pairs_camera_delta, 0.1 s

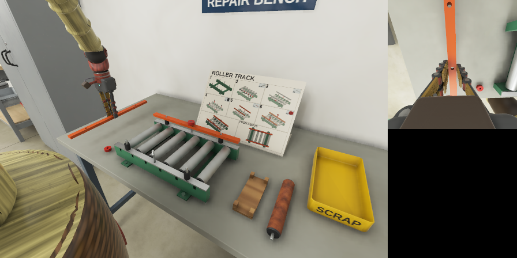R -395 -77 917, 2 85 53, 83 28 -48, 22. Camera 498, -3 -85 -52

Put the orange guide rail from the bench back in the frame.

position x=+4 y=-34 z=-28 rotation rx=-0.1 ry=-1.3 rz=-0.8 grip=-8
